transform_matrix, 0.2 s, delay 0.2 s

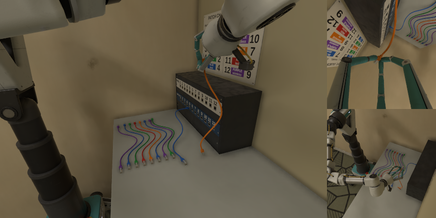R 649 -214 1200, 18 90 -39, -98 17 -4, 7, tips 0 -21 198, 4 2 199, -4 1 199. Base. Camera 395 -685 1262, 22 89 -40, 96 -27 -6
matrix: -0.028 -0.984 0.177 0.649 -0.389 0.174 0.905 -0.214 -0.921 -0.044 -0.387 1.200; gripper: 0.007; thumb: 0.000 -0.021 0.198; index: 0.004 0.002 0.199; middle: -0.004 0.001 0.199
base: 0.000 0.000 0.000

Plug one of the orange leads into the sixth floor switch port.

matrix: -0.030 -0.983 0.181 0.651 -0.388 0.178 0.904 -0.223 -0.921 -0.043 -0.387 1.199; gripper: 0.010; thumb: 0.000 -0.013 0.196; index: -0.009 -0.005 0.193; middle: 0.009 -0.005 0.193
